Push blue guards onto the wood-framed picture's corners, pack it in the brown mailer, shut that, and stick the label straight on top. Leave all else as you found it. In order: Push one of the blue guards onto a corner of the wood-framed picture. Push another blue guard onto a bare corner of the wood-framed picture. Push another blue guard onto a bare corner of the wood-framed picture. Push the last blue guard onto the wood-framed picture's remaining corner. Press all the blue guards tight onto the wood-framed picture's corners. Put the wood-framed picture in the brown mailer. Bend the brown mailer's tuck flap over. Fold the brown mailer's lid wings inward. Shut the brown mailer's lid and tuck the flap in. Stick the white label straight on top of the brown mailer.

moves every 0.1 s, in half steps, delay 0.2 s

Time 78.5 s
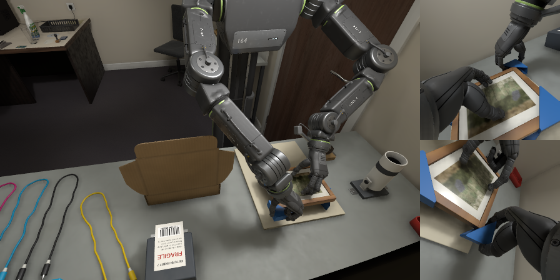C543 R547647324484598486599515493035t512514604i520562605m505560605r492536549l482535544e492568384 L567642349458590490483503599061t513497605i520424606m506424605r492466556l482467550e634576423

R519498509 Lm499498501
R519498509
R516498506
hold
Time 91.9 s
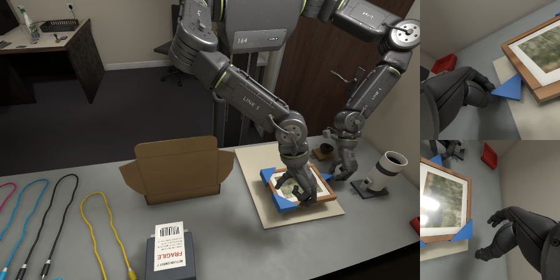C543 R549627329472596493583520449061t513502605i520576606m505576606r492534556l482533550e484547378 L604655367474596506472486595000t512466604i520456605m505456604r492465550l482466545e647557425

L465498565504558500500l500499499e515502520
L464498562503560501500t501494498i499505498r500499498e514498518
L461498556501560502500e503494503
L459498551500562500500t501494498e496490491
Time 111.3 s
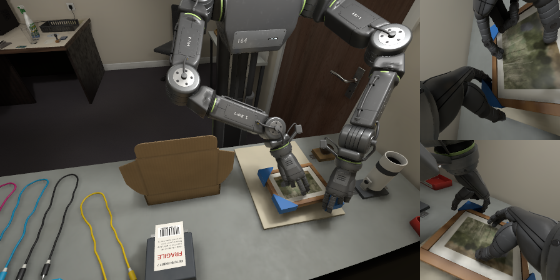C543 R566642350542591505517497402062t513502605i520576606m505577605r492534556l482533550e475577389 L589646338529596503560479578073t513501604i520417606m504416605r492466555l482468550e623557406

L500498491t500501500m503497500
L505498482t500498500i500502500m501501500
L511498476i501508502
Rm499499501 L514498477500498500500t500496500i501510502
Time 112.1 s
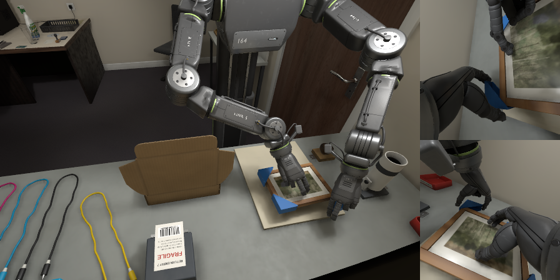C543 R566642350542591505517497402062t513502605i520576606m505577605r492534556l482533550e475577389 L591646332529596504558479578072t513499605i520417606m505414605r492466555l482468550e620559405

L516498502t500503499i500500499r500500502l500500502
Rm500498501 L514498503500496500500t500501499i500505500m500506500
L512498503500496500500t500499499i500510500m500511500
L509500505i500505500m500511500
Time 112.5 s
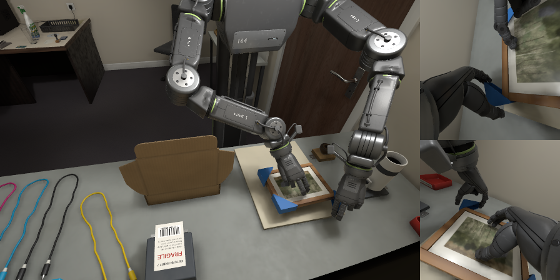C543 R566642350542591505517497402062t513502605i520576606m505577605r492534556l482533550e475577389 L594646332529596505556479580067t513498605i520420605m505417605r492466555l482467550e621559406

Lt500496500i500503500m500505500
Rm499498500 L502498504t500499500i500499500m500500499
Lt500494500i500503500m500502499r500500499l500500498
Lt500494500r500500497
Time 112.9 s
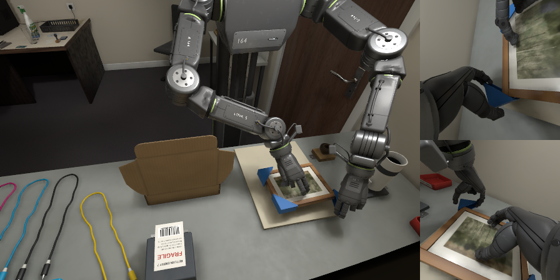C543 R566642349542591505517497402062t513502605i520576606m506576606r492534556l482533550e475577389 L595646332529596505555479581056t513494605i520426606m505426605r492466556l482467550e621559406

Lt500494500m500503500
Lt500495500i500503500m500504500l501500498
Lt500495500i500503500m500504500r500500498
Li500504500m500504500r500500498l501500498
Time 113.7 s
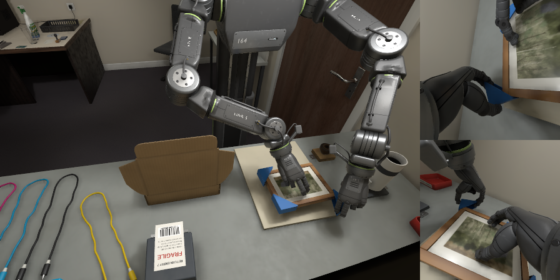C543 R566642350542591505517497402062t513502605i520576606m505576605r492534556l482533550e475577389 L596646332529596505555479581042t513487605i520433606m505433605r492466551l483467546e621559406

Rm499497500 Lt500499500r499500502l500500501
L499496503495500498500t500495499i499503499m500502500r500500501
L499492503490500498500m500503500e503484497
L500492504489500496500t501494499i499503500r500500499l500500499
L498494505t501494499i500503500m500503499
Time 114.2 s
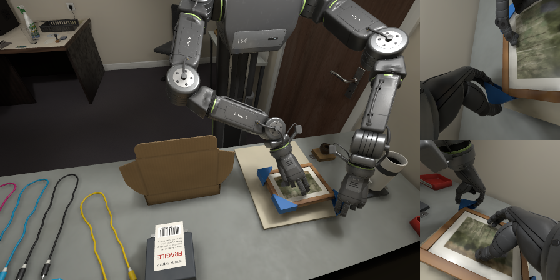C543 R566642349542591505517497402061t513502605i520576606m505576605r492534556l482533550e475577389 L596646332530595503555480581040t512486604i520434605m505434605r492465551l482466547e622558406

L496496506497504499500r500500498
L493498505498512501500l500499499
L492498506500520500500r500499499
L489498509500524500500
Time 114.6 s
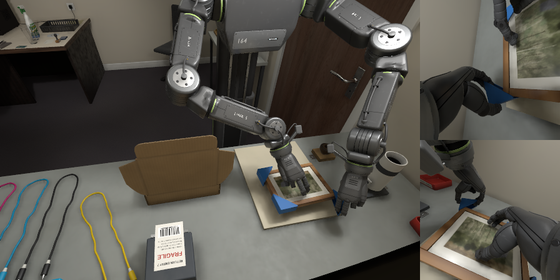C543 R566642349542591505517497402061t513502605i520576606m505576605r492534556l482533550e475577389 L595645332531595500556482581039t513486604i521435605m505435605r492466550l482466546e623556406

L487498510500526500500
L487498510500528500500
L487498510500528500500
L487496510500528500500
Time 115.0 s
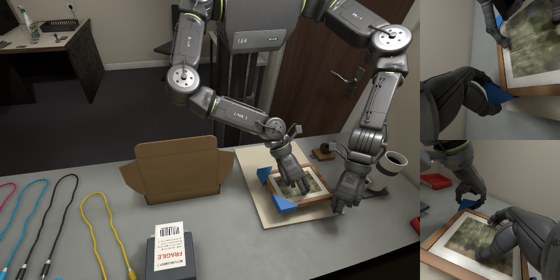C543 R566642349542591505517497402061t513502605i520576606m505576605r492534556l482533550e475577389 L593646333531595495568482571038t513485604i521435605m504435604r492465549l482465545e624557407

L485496511500526500500
L485496511501524502500
L489498509501520502500
L490496507500516500500
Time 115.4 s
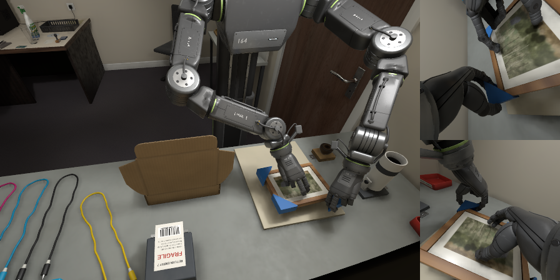C543 R566642349542591505517497402061t513502605i520576606m505576605r492534556l482533550e475577389 L591645334529595490579482559038t513485604i521435605m504435604r492465549l482465545e625559408

L492498506500512500500
Rm500498501
hold
hold
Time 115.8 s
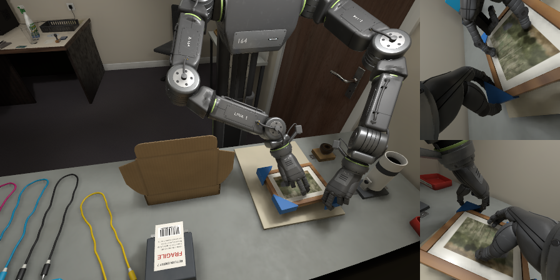C543 R566642349542591505517497402061t513502605i520576606m505576605r492534556l482533550e475577389 L590646335528595488583482552038t512486604i521435605m504435604r492465549l482465545e625560408

hold
L498496505i499502500m501502500
Rm499498501 Lt500497500i499501500m501501500r500500501l500501501
L499496507t500503500i499497500m501497500r500501504l500500501
L497498508m501497500r500500503l501502503
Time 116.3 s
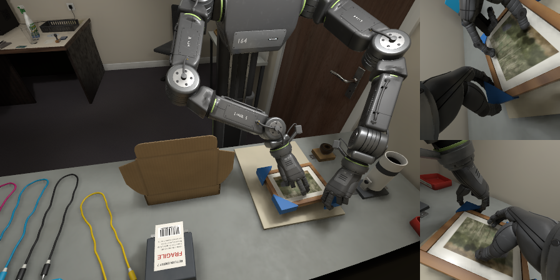C543 R566642349542591505517497402061t513502605i520576606m506575605r492534556l482533550e475577389 L590646335528595488583482552039t512486604i520435605m505435605r492465550l482466545e625560408

Lt501509500i500492500m501492500r500500503
L496498506t501503500i500497500m501496500r500500502l500501503
Rm499499500 L496498506t500507500i499492500m500491500
L496498506t500502500i499495500m500496501l500500501
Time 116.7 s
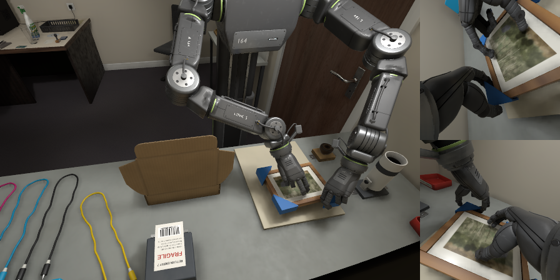C543 R566642350542591505517497402061t513502605i520576606m506576606r492534556l482533550e475577389 L590645336528595488583482552051t513492604i520429605m505429605r492465554l482467548e626560408

L493498505t500507500i499489499m500490500r500501501l500500501
L492498506t500502500i499494499m500496500
L491498504t500507500i499489499m501491499
L492500506t500503500i499493500m501496500
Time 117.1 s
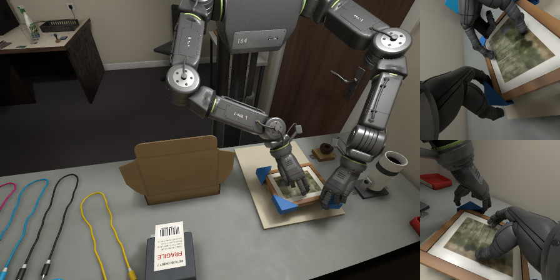C543 R566642350542591505517497402061t513502605i520576606m505576605r492534556l482533550e475577389 L589645336528595488583482552064t513497604i520422605m505420605r492466555l482467550e626560408

L492500506t500507500i499489499m502493500
L492500506t500505500m502496500
Rm498499501 L493498503
L492498501m502502500
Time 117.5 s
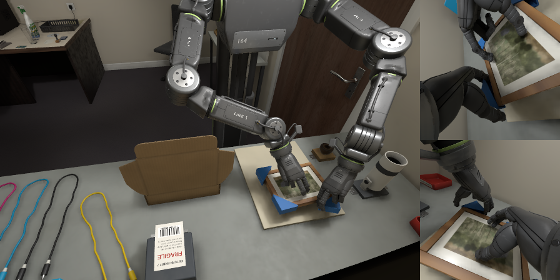C543 R566642350542591505517497402061t513502605i520576606m505576605r492534556l482533550e475577389 L588646337528595488583482552079t512504604i521413605m504410605r492466555l482467550e625559408

Li498498499m502504500
Lm502506501
Li497499499m502507501
Li497500499m502508501
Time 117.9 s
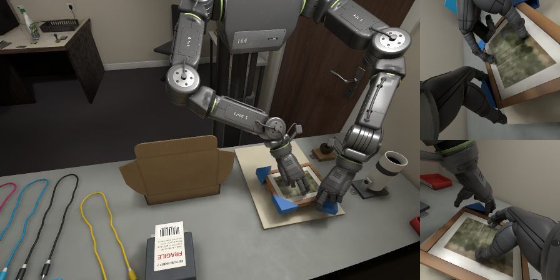C543 R566642350542591505517497402061t513502605i520576606m505576605r492534556l482533550e475577389 L587645337528595488583482552081t512505604i521413605m505410604r492466555l482467550e625559408

Rm499500500 Lm502508501
Li497499499m503508500
hold
Lm503507500
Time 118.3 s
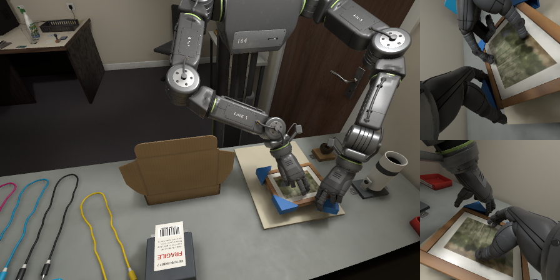C543 R566642350542591505517497402061t513502605i520576606m505576605r492534556l482533550e475577389 L587645337528595488583482552078t512505604i520417605m505414605r492466555l482467550e625559408

Lm503507500
Lm503507501
L501498502498504501500m503508501
L503500501497508503500
L504500500497514503500i497495499
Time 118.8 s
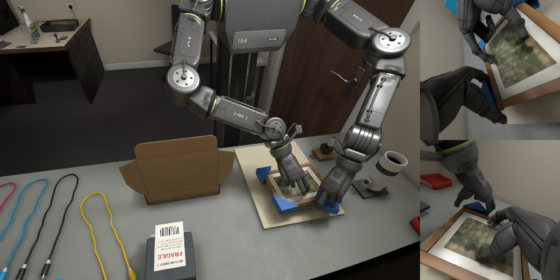C543 R566642350542591505517497402061t513502605i520576606m505576605r492534556l482533550e475577389 L587645337528595488584482552077t513505604i520418605m505415605r492466555l482467550e625560408

L506502498496518506500m503507500
L505500496496520506500i497494499m503507500
L505502496497520508500i497494499
Rm500500501 L505502496497522508500i497494499
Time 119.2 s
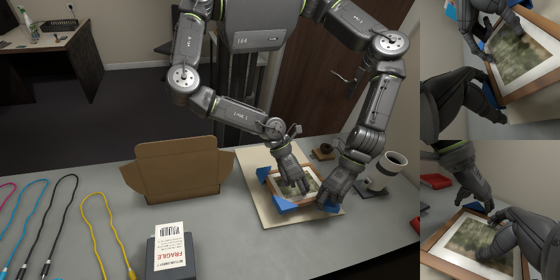C543 R566642350542591505517497402061t513502605i520576606m505576605r492534556l482533550e475577389 L588646336523596483589486544076t513505604i520418605m505416605r492466555l482467550e626563410

L505504496497522508500
L505504496497522508500i497493498m503506500
Rm499500501 L505502496497520508500
L505502496497520508500
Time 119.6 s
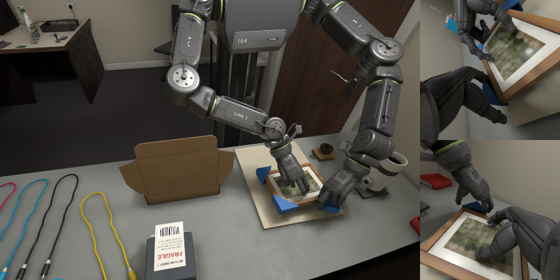C543 R566642350542591505517497402061t513502605i520576606m506576605r492534556l482533550e475577389 L588647334516596479594491532076t513505604i520417606m505417605r492466555l482467550e625568411

L503502497498514505500
L502500499499508503500
Lm503505500
hold
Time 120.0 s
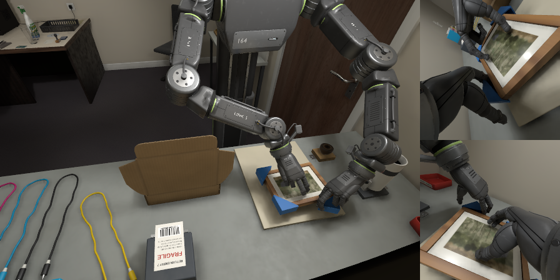C543 R566642350542591505517497402061t513502605i520576606m505576605r492534556l482533550e475577389 L589647333511597477597495523076t513505604i520416606m505418605r492466555l482467550e623571412

Lm504504500
Li497495498
hold
hold
L501498502t500498501i499499500m501502500
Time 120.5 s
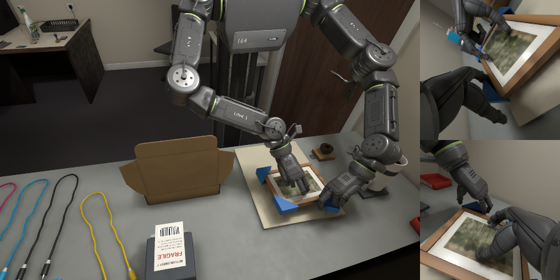C543 R566642350542591505517497402061t513502605i520576606m505576605r492534556l482533550e475577389 L589647333511597477597495523076t513505604i520416605m506417605r492466555l482467550e623571412

Lt500494501i499502500m500503500r500500499l501500499
L503498503t500493501i499503501r500500497l501500498
L503498503t500495500
L503498503t500497500m500502500l500500498
L503498503t500499500r500500498l500500498
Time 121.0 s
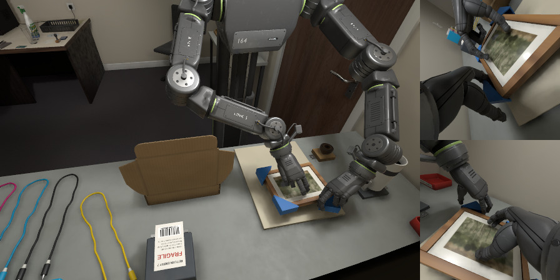C543 R566642350542591505517497402061t513502605i520576606m505576605r492534556l482533550e475577389 L589647333511597477597495523068t513499606i520418606m505419605r492466553l482467549e623571412

L505498502t500498500i500502500m500502500
L505498502t500499500r500499498l500499498
L505498502t500499500m501502500
L503496503t500499500i499501500m501502500
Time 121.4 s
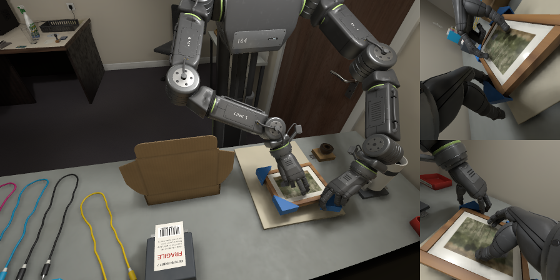C543 R566642350542591505517497402061t513502605i520576606m505576605r492534556l482533550e475577389 L590647333511597477597495523064t513497605i520420606m504421605r492466551l482467546e623571412

hold
Rm498500501 Lt500498500r500499499
Li500501500m500501500
Lt500499500
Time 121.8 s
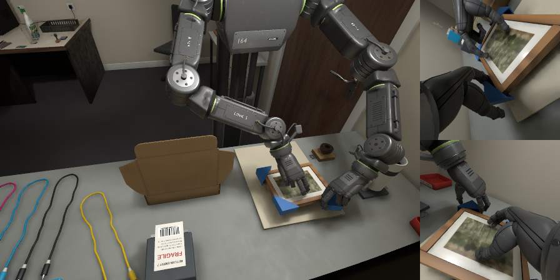C543 R566642350542591505517497402061t513502605i520576606m505576605r492534556l482533550e475577389 L591647334511597477597495523062t513496605i520421606m505422605r492465550l482466545e624571412

L501500502m500502500
Lt500499500i499501500
Rm499500500
L499498503
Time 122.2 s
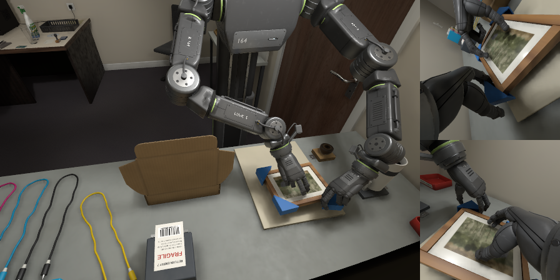C543 R566642350542591505517497402061t513502605i520576606m505576606r492534556l482533550e475577389 L591647334511597477597495523060t513495605i520422606m505423605r492465549l482466545e624571412

Lt500499500m501501500
Li500501500
hold
Lm500501500
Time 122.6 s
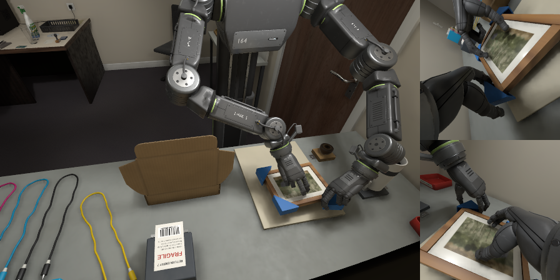C543 R566642350542591505517497402061t513502605i520576606m505576605r492534556l482533550e475577389 L591647334511597477597495523058t513494605i520423606m505424606r492465549l482466545e624571412

Lt500499500
Lm500501500
hold
Rm500500501
Li500501499
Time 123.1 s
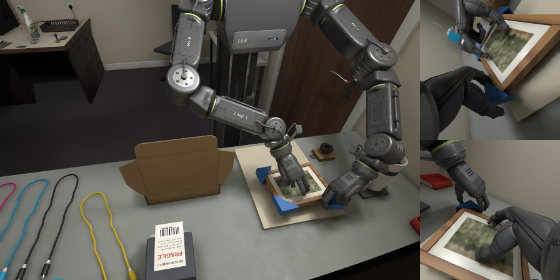C543 R566642350542591505517497402061t513502605i520576606m505576605r492534556l482533550e475577389 L591647334511597477597495523056t513493605i520424606m505425606r492465549l482466545e624571412

hold
Lt500499500m500501500
Lt500498499i500501500m500502499
Lt500497499
Rm499501501 Li499502500m500503499
Lt500503500i500502500m501501501r500501504l500500503
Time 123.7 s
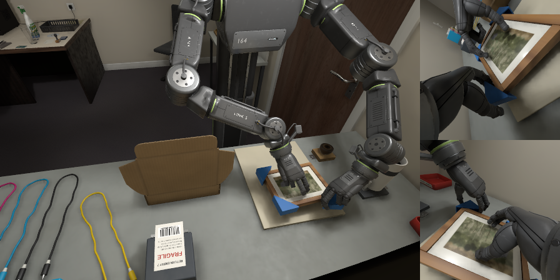C543 R566642350542591505517497402061t513502605i520576606m506576605r492534556l482533550e475577389 L591647334511597477597495523054t513492605i520425605m505426605r492465549l482466545e624571412

Lm501500501
hold
hold
Lr500500502l500500501
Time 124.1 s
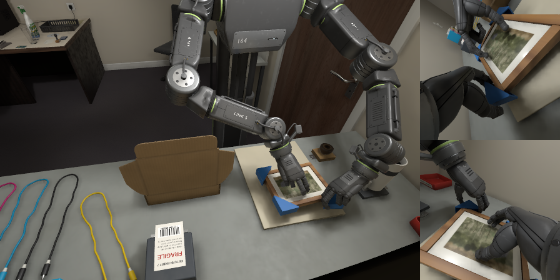C543 R566642350542591505517497402061t513502605i520576606m506576605r492534556l482533550e475577389 L591647334511597477597495523054t513493605i520427606m505427606r492466553l482466548e624571412

Rm498500500 Li499501500
hold
Lr500501501l501501501
hold
Li500500499m500500499
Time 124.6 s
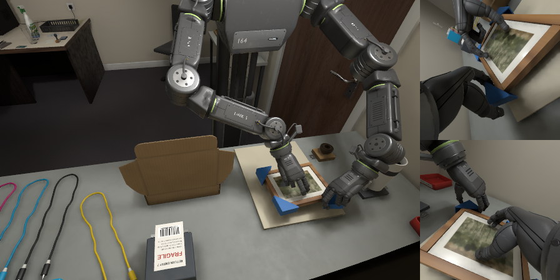C543 R566642350542591505517497402061t513502605i520576606m505576605r492534556l482533550e475577389 L591647334511597477597495523054t513494605i520428606m505427606r492466555l482467549e624571412

L499498503500496500500
L498498505500490500500
L497498508498480501500e516486502
L494498511498474501500
Rm499500501 L494498511500470500500
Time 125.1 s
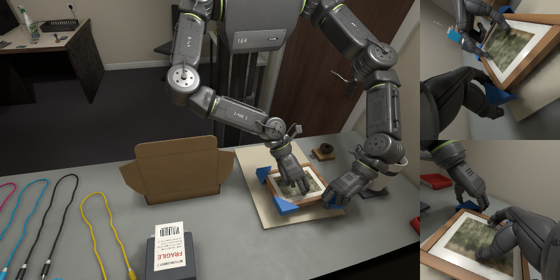C543 R566642350542591505517497402061t513502605i520576606m505576605r492534556l482533550e475577389 L591647334511597477596495526054t513494605i520428605m505427605r492467556l483467550e625570413

L494498511500470500500i499500501m500500501
L492498512500470500500
L492496512500470500500
L490496513500468500500
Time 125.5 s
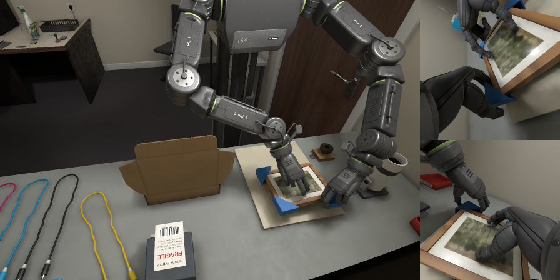C543 R566642350542591505517497402061t513502605i520576606m505576605r492534556l482533550e475577389 L590647335515597479590495543054t513494605i520428605m505427605r492467556l483467550e629566413

L491498515500470500500
L490498513500474500500i500499500
Rm500500501 L494498511501480502500
hold
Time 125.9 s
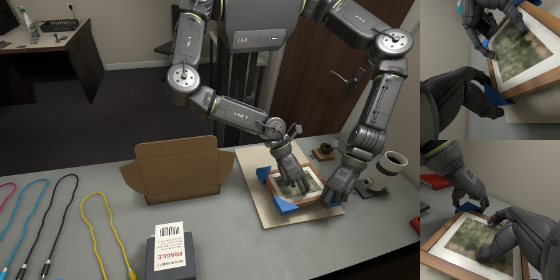C543 R566642350542591505517497402061t513502605i520576606m505576605r492534556l482533550e475577389 L589646337519596482581495558054t513494605i519428606m505427606r492467556l483467550e629559410

L496498506
L497498503500498500500m501501499
hold
Rm499501501 Lm501502499
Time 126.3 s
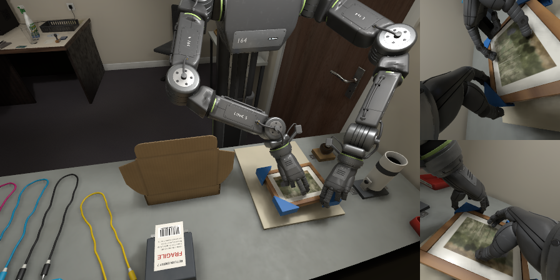C543 R566642350542591505517497402061t513502605i520576606m506576605r492534556l482533550e475577389 L589646338520597484577495564054t513494605i520428606m505427606r492467556l483467550e629557410

Li500498500
hold
hold
Rm499501500 Li500497499
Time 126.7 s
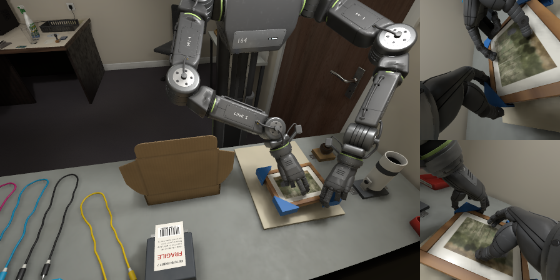C543 R566642350542591505517497402061t513502605i520576606m506576606r492534556l482533550e475577389 L589646338520597484577495564054t513494605i520428606m505427605r492467556l483467550e629557410

hold
hold
L496500502
L494500501i499498500
Rm498500501 Lm500502500
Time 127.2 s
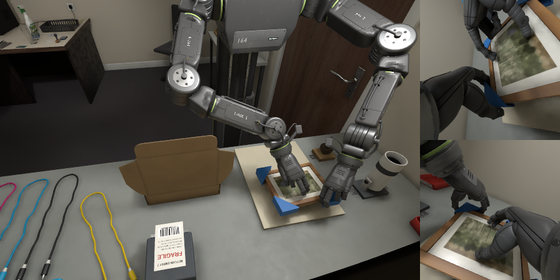C543 R566642350542591505517497402061t513502605i520576606m505576605r492534556l482533550e475577389 L589646338520597484577495564054t513494605i520427605m505427605r492467556l483467550e629557410

L492498501t500503499i499495500m500498500
L492498501500502500500i499494500m501497501
Rm499500501 L492498501500504500500t500503500i499494500m501496501
L492498501500506500500t500503500m501496500
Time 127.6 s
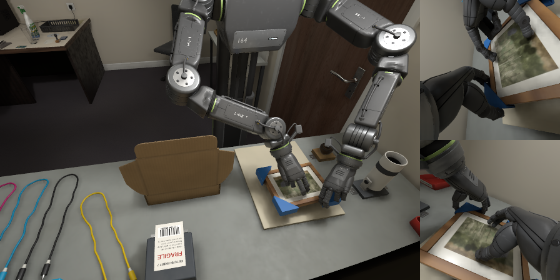C543 R566642350542591505517497402061t513502605i520576606m505576605r492534556l482533550e475577389 L588646338520597484577495564060t513497604i520424605m505426605r492467556l483467550e628558409

L492498501500508500500i501500500m500497499
L492498501500508500500t500503500i501500500m499497499
L494498502500508500500t500503500i501499500m499497500
L494498502500506500500t500503500i500498500
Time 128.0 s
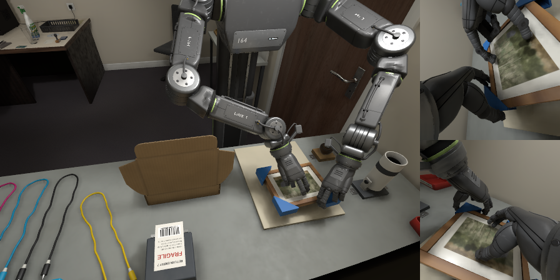C543 R566642350542591505517497402061t513502605i520576606m505576605r492534556l482533550e475577389 L587646337519597483580495560066t512501604i520422605m506422605r492467556l483467550e628558409

L494498502500506500500
Lt501500500m500499500
Lt501498500
Lt501497501
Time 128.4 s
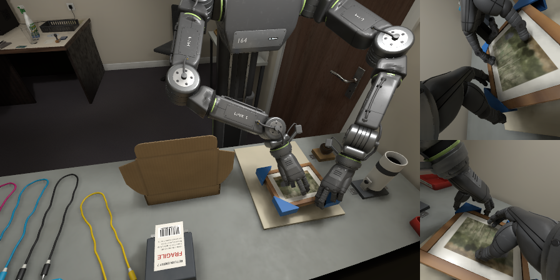C543 R566642350542591505517497402061t513502605i520576606m505576605r492534556l482533550e475577389 L586646337518597482582495557072t512504604i520420605m505420605r492467556l483467550e628559409

hold
hold
L502500499500496500500i500499500m500499500
Rm500501500 L505500496500490500500t501499500i500498500m500498500
L507498491500484500500
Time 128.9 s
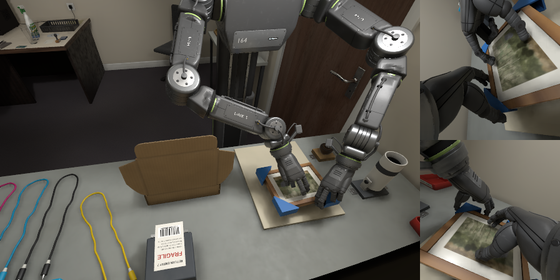C543 R566642350542591505517497402061t513502605i520576606m505576605r492534556l482533550e475577389 L586646337518597482582495557071t512503604i520420605m505420605r492467556l483467550e628559409

L509498485499478498500t500499500i500502500m500501500e492502497
Rm499500501 L513498485499476498500t500495501i500505501m500504500r500500499e492506497
Rm499500501 L516498487500474500500t500491501i500507501m500506500r500500498l500500498e496506500
L516498491504478498500t500488501i500507501m500507500r500500497
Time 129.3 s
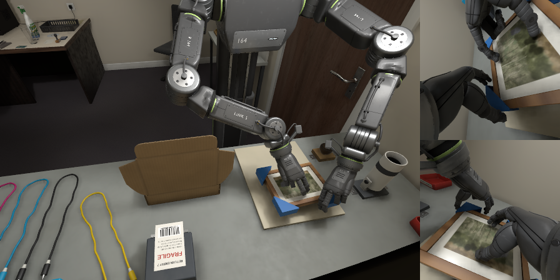C543 R566642350542591505517497402061t513502605i520576606m506576605r492534556l482533550e475577389 L588646335521597485575495566070t513502605i520420605m505420605r492467555l483467550e627559409

L513498494507482497500t499501499i500500499m500502500r500500501l500500501
L510498498510484493500t499500499i500502499m500504500
L508498499512486493500t500500499i500502499m500505500
L510500498512486493500t500496500i500506500
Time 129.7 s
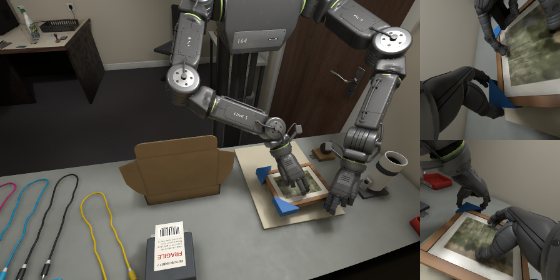C543 R566642350542591505517497402061t513502605i520576606m506576605r492534556l482533550e475577389 L591646333523597491566491575059t513497605i520425605m505425605r492467555l482467550e625559408

L510500498513486494500t500495500i500506500m500505500
L510500498513486494500t500495500i500506500m500505500
L509498500513486494500t500496500i500505500
L504498505t500496500m500503500
